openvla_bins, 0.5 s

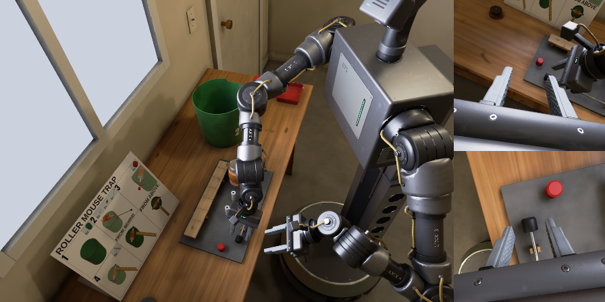R 47 297 1186, -16 82 55, -93 -30 19, 46. L 129 275 1005, -77 34 54, 11 -76 64, 50. Base. Camera 1158, -7 -64 -76

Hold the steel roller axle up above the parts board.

125 145 140 128 128 128 107 128 128 128 128 128 128 116 128 128 128
